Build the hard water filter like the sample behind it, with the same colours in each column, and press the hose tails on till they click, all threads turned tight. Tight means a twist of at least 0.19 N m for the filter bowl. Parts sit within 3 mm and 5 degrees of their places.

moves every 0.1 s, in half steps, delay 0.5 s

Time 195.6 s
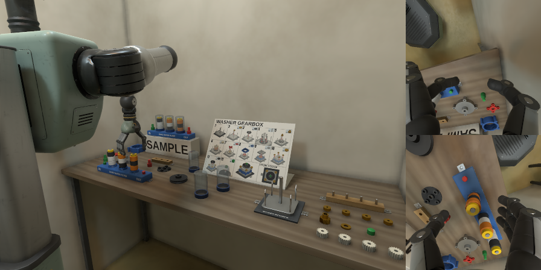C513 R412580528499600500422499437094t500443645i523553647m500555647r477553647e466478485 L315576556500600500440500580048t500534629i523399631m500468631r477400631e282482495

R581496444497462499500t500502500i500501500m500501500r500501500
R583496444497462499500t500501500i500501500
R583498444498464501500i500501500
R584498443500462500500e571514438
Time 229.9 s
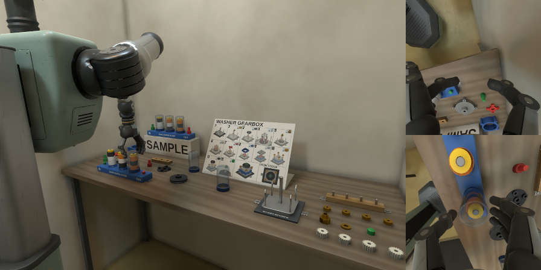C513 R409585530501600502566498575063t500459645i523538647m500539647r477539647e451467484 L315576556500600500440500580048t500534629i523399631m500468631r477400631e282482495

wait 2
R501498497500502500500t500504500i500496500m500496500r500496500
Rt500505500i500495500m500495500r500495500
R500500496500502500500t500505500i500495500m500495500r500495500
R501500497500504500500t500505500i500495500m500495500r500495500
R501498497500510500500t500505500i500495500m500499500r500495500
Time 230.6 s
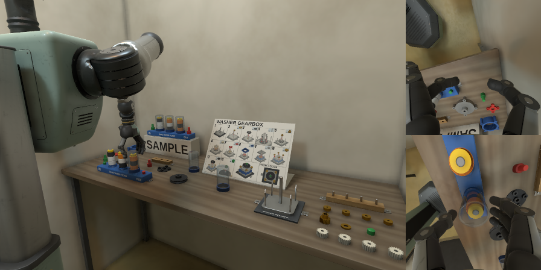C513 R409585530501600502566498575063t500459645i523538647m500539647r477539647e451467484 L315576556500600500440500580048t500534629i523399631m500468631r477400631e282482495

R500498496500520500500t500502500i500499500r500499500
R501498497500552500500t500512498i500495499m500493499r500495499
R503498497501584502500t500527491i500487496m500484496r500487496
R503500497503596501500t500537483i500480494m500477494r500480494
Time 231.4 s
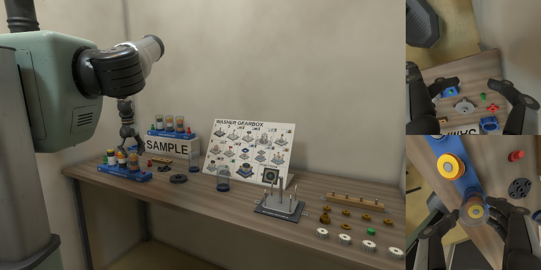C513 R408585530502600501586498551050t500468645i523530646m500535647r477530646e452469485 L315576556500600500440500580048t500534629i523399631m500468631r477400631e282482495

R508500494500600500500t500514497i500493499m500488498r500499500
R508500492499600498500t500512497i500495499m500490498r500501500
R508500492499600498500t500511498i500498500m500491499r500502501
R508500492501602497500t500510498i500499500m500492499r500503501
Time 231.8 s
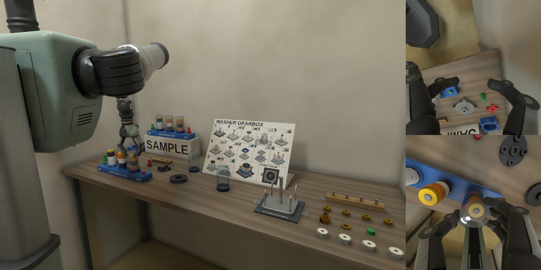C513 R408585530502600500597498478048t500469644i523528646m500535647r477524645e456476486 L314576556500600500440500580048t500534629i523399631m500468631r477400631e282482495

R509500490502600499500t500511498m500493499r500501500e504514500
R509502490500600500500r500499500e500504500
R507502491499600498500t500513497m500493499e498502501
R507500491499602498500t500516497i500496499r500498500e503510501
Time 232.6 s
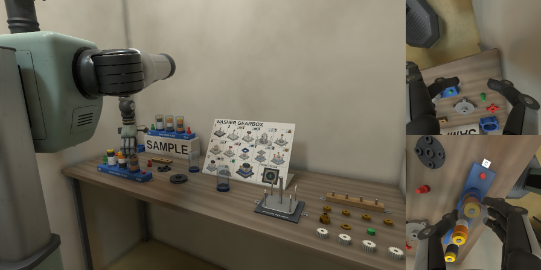C513 R408585531499600498481498402049t500466645i523527646m500533647r477525646e461486487 L314576556500600500440500580048t500534629i523399631m500468631r477400631e282483495

R504500488500602500500i500501500e500504500
R501502491500602500500i500499500r500496499e498504501
R500500500500598500500t500511498m500493499r500491499e496504502
R503500501500574500500t500512497i500498500m500492499r500488498
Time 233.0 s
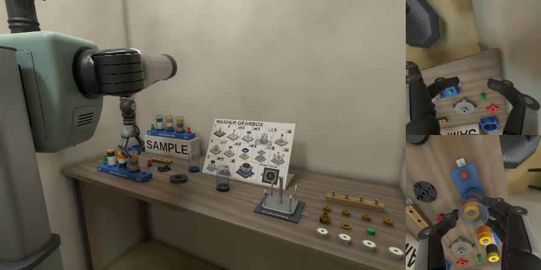C513 R409585531498600499419498441049t500466645i523525646m500533647r477525646e463487487 L315577556500600500440500580048t500534629i523399631m500468631r477400631e282482495

R502500499500548500500t500510498r500489498
R504500498502538499500t500509498m500492499r500493499e492498501
R502498495500488500500t500508498i500501500e498498501
Rr500493498
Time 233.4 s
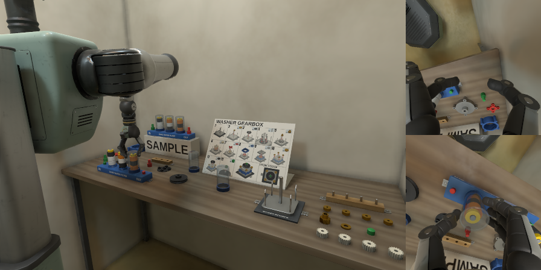C513 R409585529498600500400498504048t500468645i523525646m500534647r477531646e464487486 L315576556500600500440500580048t500534629i523399631m500468631r477400631e282483494

Ri500499500r500495499
hold
hold
R500498494500512500500r500496499
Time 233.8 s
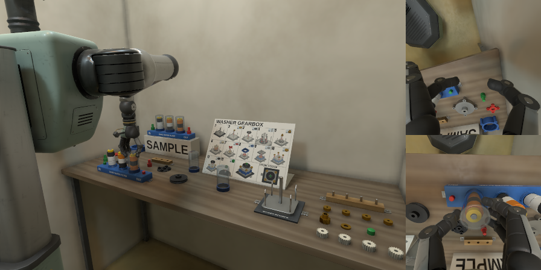C513 R409585530498600501410498544049t500468645i523524646m500535647r477530647e464487486 L315576556500600500440500580048t500534629i523399631m500468631r477400631e282483495

R500498494500524500500t500507499e492498501
R500498494500516500500t500506499r500494499
Ri500501500r500493498
Rt500507499m500492499r500492498
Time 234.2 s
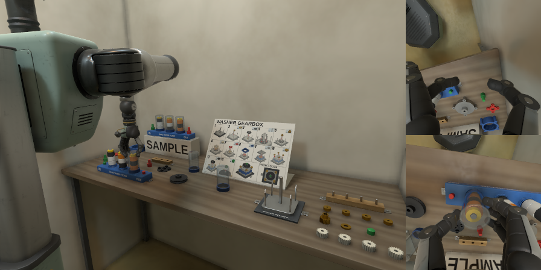C513 R409585530498600501407498536050t500468645i523525646m500535647r477529647e465488486 L315576556500600500440500580048t500534629i523399631m500468631r477400631e282482495

hold
R502498495501508502500t500508499m500492499
R502498495501546502500e500500500
R503498497500586500500t500509498i500499500r500492498e496506502
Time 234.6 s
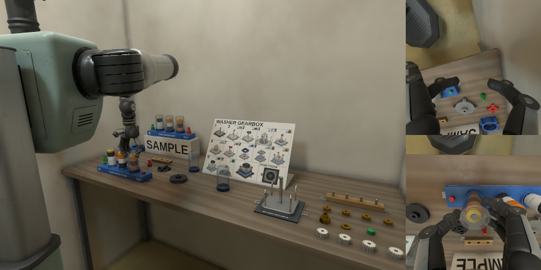C513 R409585530498600501412498547050t500468645i523524646m500535647r477530647e464487486 L314576556500600500440500580048t500534629i523399631m500468631r477400631e282483494

R504498498501604497500t500507499r500492499e490498502
R506500498502610499500t500506499i500501500r500494499
R505500496500610500500i500501500r500491499e501520502
R507500497500604500500t500505499m500492499r500494499
R507500495499566498500i500501500r500491498
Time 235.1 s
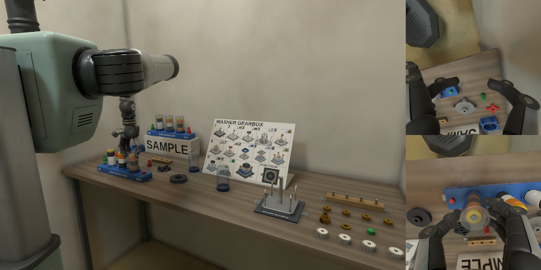C513 R408585529497600501419497559049t500468645i523525646m500535647r477531646e465487486 L315576556500600500440500580048t500534629i523399631m500468631r477400631e282483495

Rt500504499r500493499
R504498494500506500500
Rt500504499
R503498497500500500500i500499500m500491499
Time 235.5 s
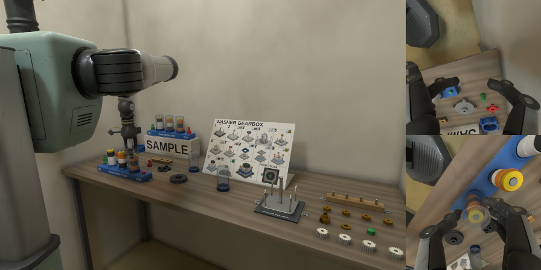C513 R408585530499600502485498599050t500469645i523525646m500536647r477531647e464489487 L314576556500600500440500580048t500534629i523399631m500468631r477400631e282483495

hold
hold
hold
R501498497500500500500
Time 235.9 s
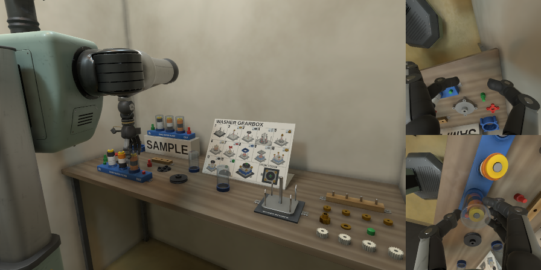C513 R408585530500600502513498599050t500469645i523526646m500537647r477530646e464491487 L315576556500600500440500580048t500534629i523399631m500468631r477400631e282482495

hold
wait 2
R502498495
R503498492t500503500m500496500r500498500
R505498491t500499500m500500501r500501500e496492500
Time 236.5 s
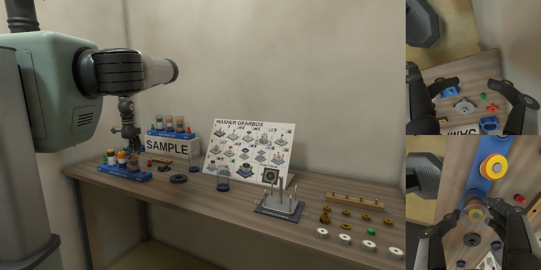C513 R408585530499600502512498599050t500468645i523526646m500536647r477529646e464491487 L315576556500600500440500580048t500534629i523399631m500468631r477400631e282482495

R505500491500494500500i500501500m500501500e494482500
R506500493500480500500i500501500e494484500
R504500494500448500500t500498500i500501500m500500499r500501500e489480500
R502500495500418500500t500497500i500501500m500500499
R500496496500404500500t500494500i500504500m500504500r500506500
R501496497498400501500t500493500i500510500m500506500r500510500
R501498497498402501500i500509500m500505499r500510499
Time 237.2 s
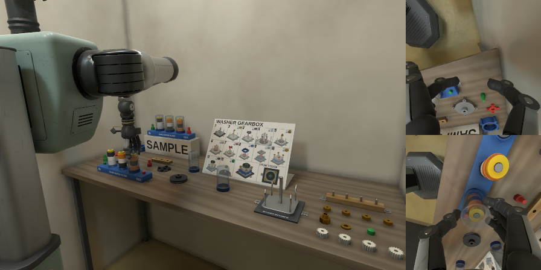C513 R408585530499600502510498599053t500467645i523527646m500538648r477530647e464489487 L314576556500600500440500580048t500534629i523399631m500468631r477400631e282482495

R504498498500404500500m500501499r500505500
R504498498500400500500i500502500m500498499r500501500
R502498499500400500500m500497500r500498500
R500498500501404502500m500497500
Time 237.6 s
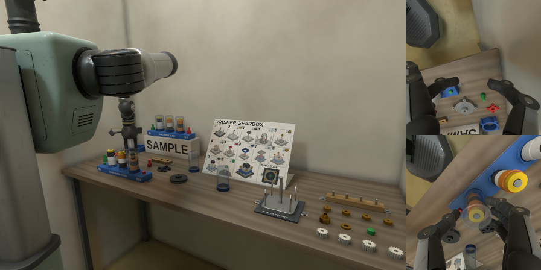C513 R409586529499600502458498591057t500465645i523530647m500540647r477532647e463484486 L315576556500600500440500580048t500534629i523399631m500468631r477400631e282483495

R502496499501404502500m500497500r500499500e478474499
R501496497500402500500
R501498497500402500500m500498500e481494501
R501500497500400500500e488506503
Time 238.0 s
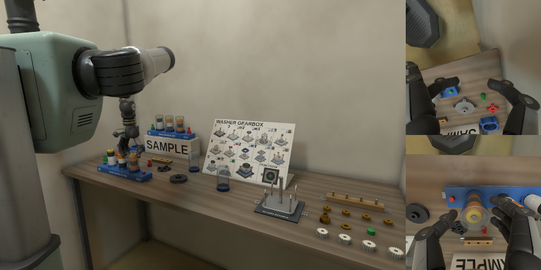C513 R409586529498600500407498537066t500460645i523539647m500543647r477541647e461479486 L315576556500600500440500580048t500534629i523399631m500468631r477400631e282483495

R504498498500402500500e490504502
R504498498500402500500e490504502
R501498497500402500500e488506503
R500498496500402500500e488506503
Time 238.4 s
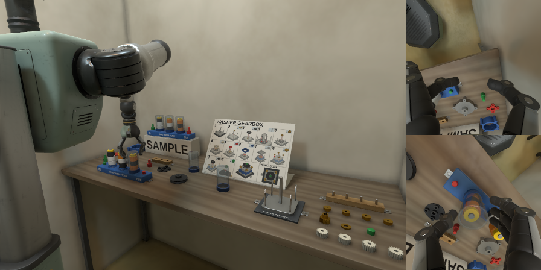C513 R408585530498600499406498465063t500460645i523539647m500540646r477539646e457473485 L315576556500600500440500580048t500534629i523399631m500468631r477400631e282482495

R501498497500408500500e490504502
R501498497500444500500
R501498497500480500500
hold
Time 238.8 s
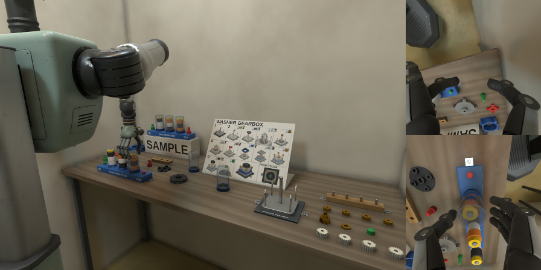C513 R409586530499600498455498411062t500460645i523539647m500539647r477539646e456473486 L315576556500600500440500580048t500534629i523399631m500468631r477400631e282483495

hold
R503498497500502500500t500502500i500498500m500498500r500498500
R503498497500504500500t500505500i500495500m500495500r500495500
R501498497500504500500t500501500i500491500m500492500r500492500
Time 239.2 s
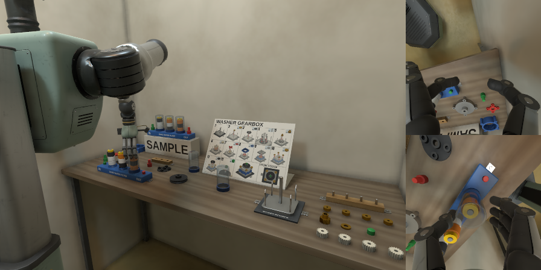C513 R409586530500600498514498401062t500459645i523539647m500539647r477539646e454473486 L315576556500600500440500580048t500534629i523399631m500468631r477400631e282482495

R501498497500504500500i500490500m500490500r500489500
R502498495500510500500t500511498i500497499m500497499r500497499
R502498495500520500500t500527494i500492498m500491498r500491498
R503500497500548500500t500541484i500485495m500484495r500485495
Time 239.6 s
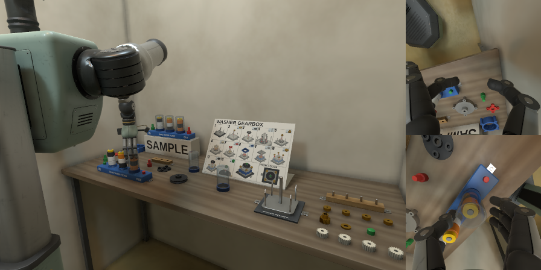C513 R409586530500600498515498401061t500459645i523538647m500538647r477539646e454473486 L315576556500600500440500580048t500534629i523399631m500468631r477400631e282483495

R504500494500578500500t500543481i500483495m500481495r500483495
R506500489500590500500t500544479i500481494m500472492r500483495
R501498493500478500500t500543480i500482495m500469491r500483495
R500496494r500484496
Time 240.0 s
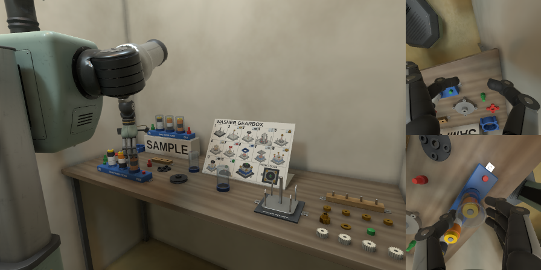C513 R408585530500600498509498400052t500461645i523530646m500531646r477530646e454473486 L315576556500600500440500580048t500534629i523399631m500468631r477400631e282483495

hold
hold
hold
R501498493500510500500t500541482i500484495m500471491r500485495
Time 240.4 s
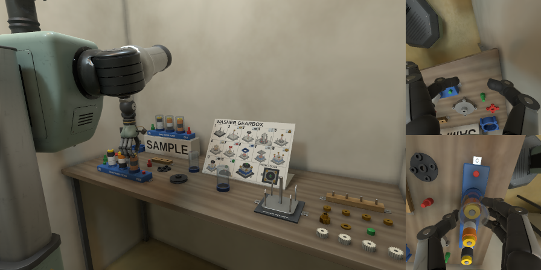C513 R408586531498600498467497405047t500468644i523524644m500533646r477523644e458478486 L315577557500600500440500580048t500534629i523399631m500468631r477400631e281482494

R501498493502520499500t500539484m500471492r500486496
R501498493502514499500t500538484i500485496m500472492
R501498493500506500500i500486496r500487496
Rt500537485m500473492
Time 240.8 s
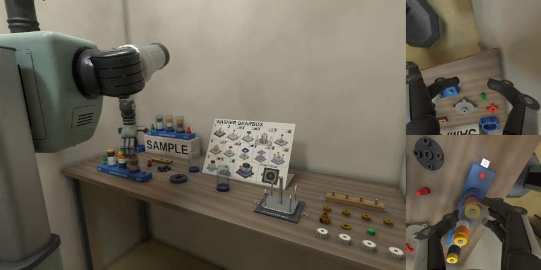C513 R408586531499600498488498401047t500468644i523524645m500533646r477522644e456476486 L315576556500600500440500580048t500534629i523399631m500468631r477400631e281482494

Ri500487496
R503498497500500500500
hold
hold
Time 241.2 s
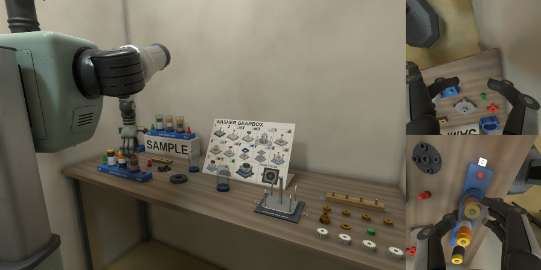C513 R408586531499600498480498402047t500467644i523523645m500533646r477522645e457477486 L315576556500600500440500580048t500534629i523399631m500468631r477400631e282482494

hold
R501498497500500500500
hold
hold
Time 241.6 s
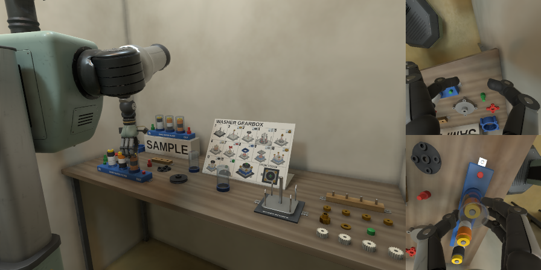C513 R408586531499600497480497402047t500467644i523524645m500533646r477523645e457477486 L315576556500600500440500580048t500534629i523399631m500468631r477400631e282483494

hold
Rt500535487m500474493r500488496
R502498495t500518496i500494499m500487498r500494499
R500498494t500499500i500500501m500499500r500499500
Ri500501500m500501500r500501500
R500498494502500499500
Rt500501500i500501500m500501500r500502500
Rt500501500i500502500m500502500r500502500
Rt500497500i500507500m500505500r500507501
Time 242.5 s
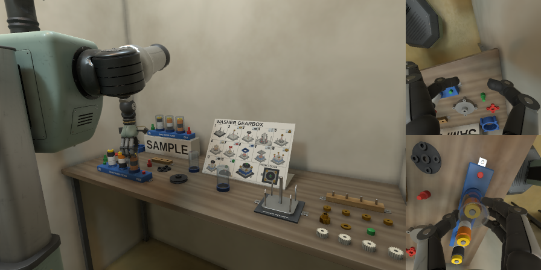C513 R408586531499600497481497402048t500467644i523524645m500533646r477523645e457477486 L315576556500600500440500580048t500534629i523399631m500468631r477400631e282483495

Rt500492500i500516500m500509500r500515501
Rt500490500i500514501m500507500r500514501
Rt500493500m500504500r500510501
Rt500498501m500501500r500505501
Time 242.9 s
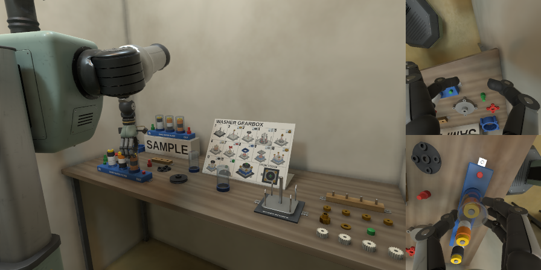C513 R408585531500600498480498402053t500464644i523525645m500534647r477524645e456477486 L315576556500600500440500580048t500534629i523399631m500468631r477400631e282483495

R504496498i500502500r500504500
R506476498t500497500i500505500m500504500r500506500
R514456492t500493500i500508500m500507500r500509500
R545458479501498502500t500492500i500509500m500509500r500509500
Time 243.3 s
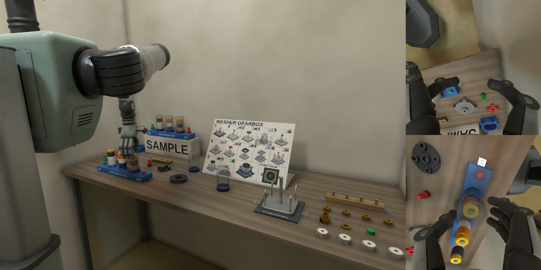C513 R408585530500600498480498402065t500458644i523537646m500541647r477536646e456477486 L315576556500600500440500580048t500534629i523399631m500468631r477400631e282483495

R578472469500496500500
R596486464500494500500
R599496461498494501500m500501500
R599498461498494501500e575484466
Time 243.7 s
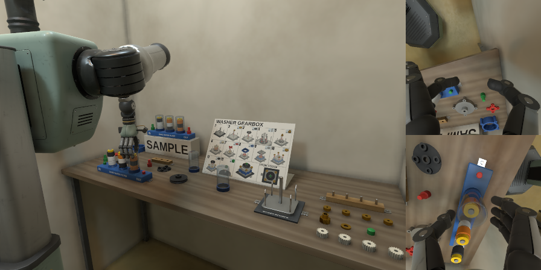C513 R408584530500600498480498402069t500455645i523542647m500542647r477542646e457476486 L315576556500600500440500580048t500534629i523399631m500468631r477400631e282483495

R596500460500494500500e571488464
R596500460499494498500e581510460
R598502459499494498500
R598502459500494500500e579518450
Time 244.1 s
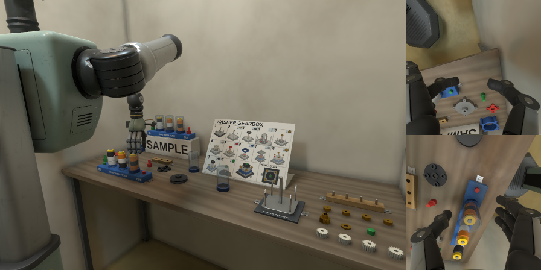C513 R422577525499600498483498401085t500448645i523550647m500551647r477550646e472470481 L315576556500600500440500580048t500534629i523399631m500468631r477400631e282483495

R598502459498494501500e575522447
R596502460497494499500
R594502461500494500500e560518442
R595500462500494500500e561524438
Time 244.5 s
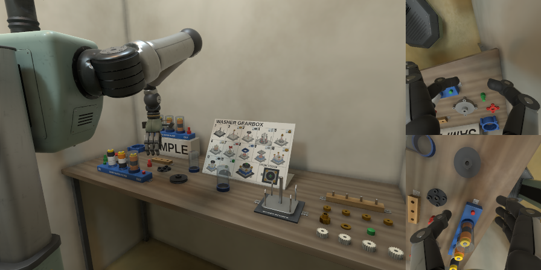C513 R444577517499600498488498401085t500448645i523550647m500551647r477550646e490468472 L314576556500600500440500580048t500534629i523399631m500468631r477400631e282483495

R596500460499494498500
R599502461499494498500
R598502459500494500500
R594500461500494500500
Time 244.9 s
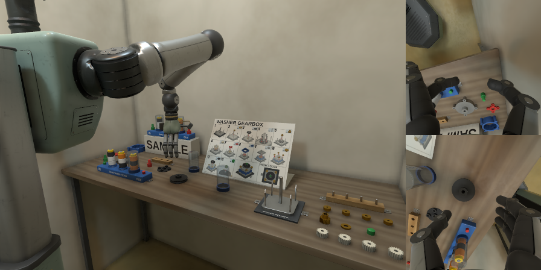C513 R465578509499600498493498400085t500448645i523550647m500551647r477550646e507471460 L315576556500600500440500580048t500534629i523399631m500468631r477400631e282483495

R594502461499494498500
R595508462499494498500
R589512465500494500500
R568520471500496500500e516526465
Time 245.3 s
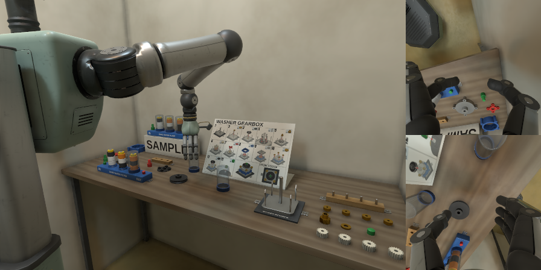C513 R487579501500600498497498400085t500448645i523550647m500551647r477550646e520475444 L315576556500600500440500580048t500534629i523399631m500468631r477400631e282483495

R542524480
R520518490499498498500
hold
hold
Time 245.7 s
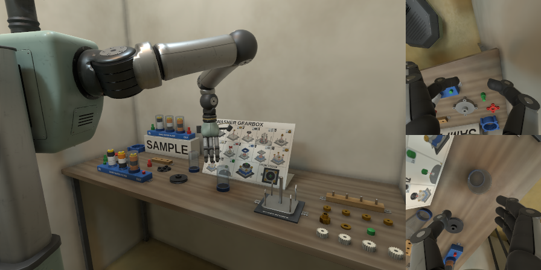C513 R507580493500600498502498400085t500448645i523550647m500551647r477550646e528479430 L315576556500600500440500580048t500534629i523399631m500468631r477400631e282483495

hold
hold
hold
hold
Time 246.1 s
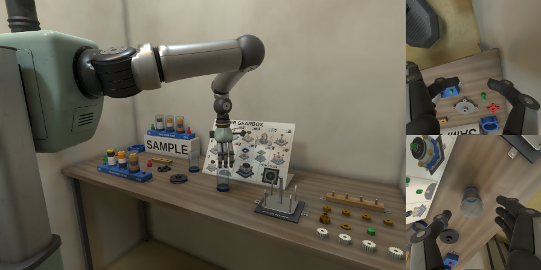C513 R518584489499600498505498400085t500448645i523550647m500551647r477550646e530483424 L315576556500600500440500580048t500534629i523399631m500468631r477400631e282483495

R497498499
hold
hold
hold
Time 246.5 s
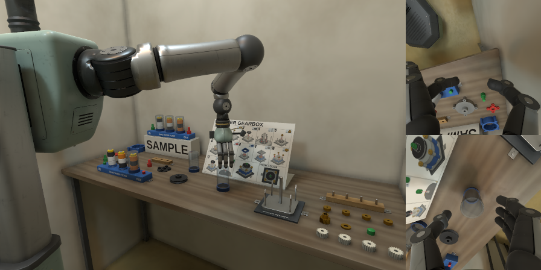C513 R518584489500600498505498400085t500448645i523550647m500551647r477550646e530483424 L315576556500600500440500580048t500534629i523399631m500468631r477400631e282483495

R494508500t500504500i500496500m500497500r500496500
R490518502t500508500i500493500m500493500r500493500
R490528502t500511500i500490500m500490500r500490500e499522513
R494532500t500510500i500489500m500489500r500489500
R497528499i500488500m500488500r500488500
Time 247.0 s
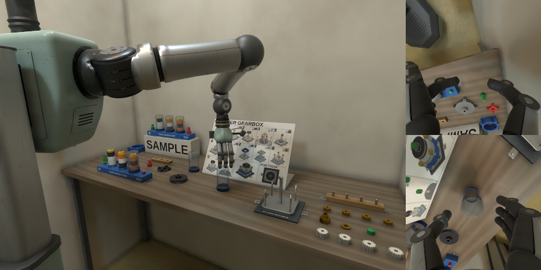C513 R518584489500600498505498400085t500448645i523550647m500551647r477550646e530483424 L315576556500600500440500580048t500534629i523399631m500468631r477400631e282482495

R497520499t500505500i500488500m500488500r500488500
R498510496t500506500i500490500m500489500r500490500
Rt500509500i500495500m500495500r500495500
Rt500507500i500499500m500499500r500500501
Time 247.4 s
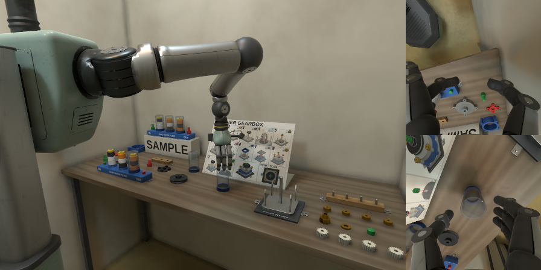C513 R516588490500600498505498400074t500454645i523545647m500545647r477544646e530485426 L315576556500600500440500580048t500534629i523399631m500468631r477400631e282482495

Rt500516496i500493498m500491498r500493498
Rt500530490i500484496m500480495r500484496
Rt500541481i500477493m500471491r500477493
R499494498t500538484r500484495
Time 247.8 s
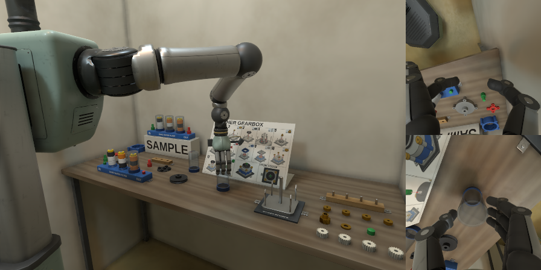C513 R516593490500600498505498400054t500461645i523531647m500532647r477531646e530488427 L315576556500600500440500580048t500534629i523399631m500468631r477400631e282482495

R494470500t500538484i500477493m500468490r500485496
R484446504500496500500t500535485i500478493m500469490r500486496
R459432515500486500500t500534487i500479494m500470491r500488496
R431434527500476500500t500532488i500481495m500471492r500489497
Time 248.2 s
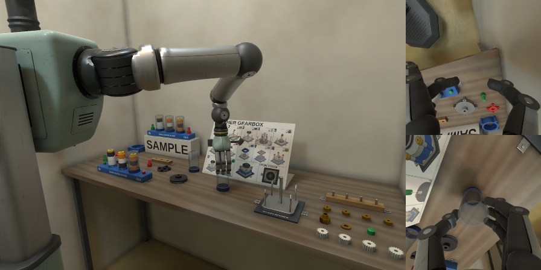C513 R516593490500600498505498400048t500467644i523528646m500533647r477524645e530488427 L315576556500600500440500580048t500534629i523399631m500468631r477400631e282482495

R411446537500472500500t500531489m500472492
R405462538500470500500t500530490i500482495r500490497
R400468540501470502500t500529490m500473492
R400470540501470502500t500528490i500483495r500491497
